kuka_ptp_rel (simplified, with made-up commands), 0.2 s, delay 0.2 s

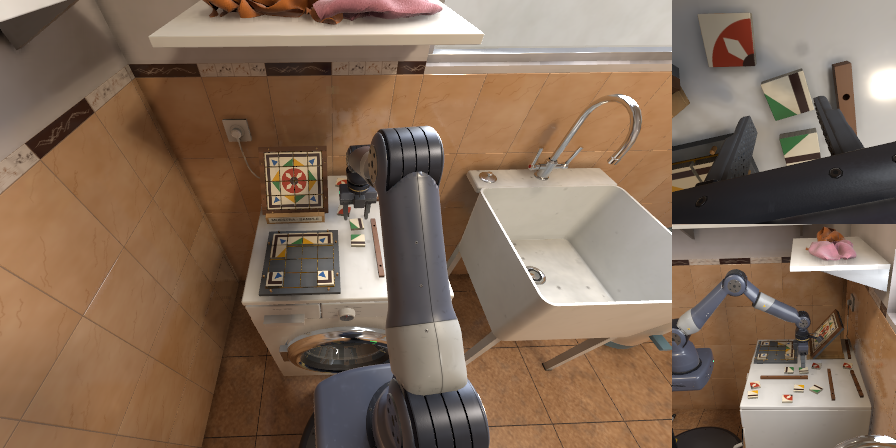R joints -1 57 62 0 61 3, 631 10 54, 0 0 -100, -4 -100 0, 56. Torso joints 538. Base. Camera 20 144 711, 66 -7 -75, -11 -99 0

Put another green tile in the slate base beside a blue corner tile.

PTP_REL {A1 0.05, A2 0.14, A3 -0.03, A4 0.00, A5 -0.11, A6 -0.05}
